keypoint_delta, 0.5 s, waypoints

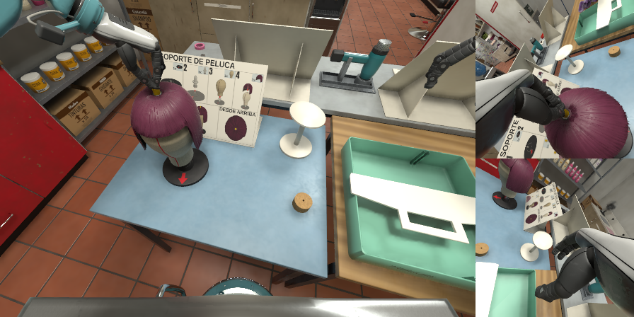R 415 218 319, -1 100 0, -67 -1 74, 68, tips 15 5 124, 21 88 125, 4 88 125. L -195 254 403, 0 100 1, -88 0 -47, 0, tips 15 -41 124, 22 -50 126, 4 -46 124. Base. Head 0 54. Camera 605, 0 81 59, 100 0 0

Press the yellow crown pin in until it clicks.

R499500501503499497497499503t500500500i500500500m500500500 L499470498440499466558500528t500536501i499465500m500457502 B500500500
